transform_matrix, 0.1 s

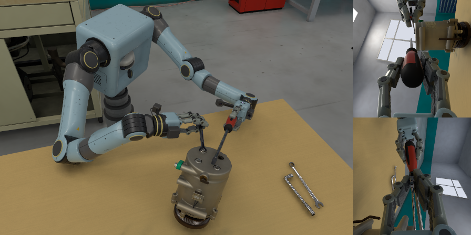R 602 -279 193, 64 73 -24, 12 22 97, 5. L 671 -188 161, 0 -95 30, 1 -30 -95, 30. Camera 852 -937 824, -35 67 -65, 88 47 1
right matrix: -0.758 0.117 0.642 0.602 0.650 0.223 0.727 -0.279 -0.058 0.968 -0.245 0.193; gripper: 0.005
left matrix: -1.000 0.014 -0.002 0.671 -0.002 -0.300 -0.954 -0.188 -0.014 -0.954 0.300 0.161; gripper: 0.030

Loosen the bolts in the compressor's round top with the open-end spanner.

right matrix: -0.759 0.117 0.640 0.604 0.649 0.217 0.730 -0.279 -0.054 0.969 -0.240 0.192; gripper: 0.000
left matrix: -1.000 0.012 -0.003 0.672 0.000 -0.301 -0.953 -0.191 -0.012 -0.953 0.301 0.160; gripper: 0.001
